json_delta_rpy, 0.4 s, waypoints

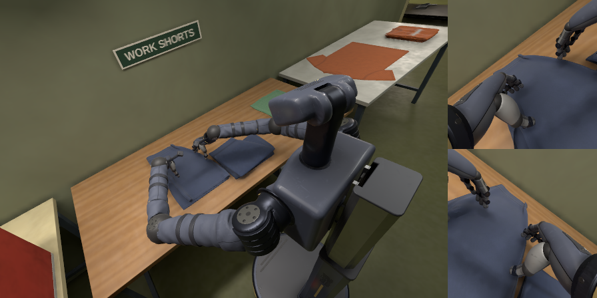R 680 19 192, 5 17 -98, 100 5 6, 75, tips 15 2 125, 21 92 125, 4 92 126, -12 92 121, -28 94 107. L 701 183 193, 2 -18 -98, -96 28 -7, 75, tips 15 -2 124, 21 -92 125, 4 -92 125, -12 -92 122, -27 -91 108. Base. Camera -108 388 1013, 60 -41 -69, -67 -72 -16

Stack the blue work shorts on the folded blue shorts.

{"right": {"position": {"x": 12.5, "y": 35.7, "z": 0.2}, "rotation": {"roll": 0.1, "pitch": -0.6, "yaw": 3.0}, "grip": 0.79, "thumb": {"thumb_x": 0.2, "thumb_y": -0.3, "thumb_z": -0.3}, "index": {"index_x": 0.0, "index_y": 0.1, "index_z": 0.0}, "middle": {"middle_x": -0.7, "middle_y": 0.0, "middle_z": 0.0}, "ring": {"ring_x": 0.0, "ring_y": 0.1, "ring_z": 0.5}, "little": {"little_x": 0.1, "little_y": 0.2, "little_z": 0.3}}, "left": {"position": {"x": 2.4, "y": 36.2, "z": -0.6}, "rotation": {"roll": -0.1, "pitch": 0.1, "yaw": 2.9}, "thumb": {"thumb_x": 0.1, "thumb_y": -0.1, "thumb_z": 0.0}, "index": {"index_x": 0.0, "index_y": -0.2, "index_z": 0.0}, "middle": {"middle_x": 0.0, "middle_y": -0.2, "middle_z": 0.0}, "ring": {"ring_x": 0.0, "ring_y": -0.2, "ring_z": 0.0}, "little": {"little_x": -0.6, "little_y": -2.8, "little_z": -1.2}}, "base": {"forward": -12.9, "left": 0.3, "turn_left": -2.4}}
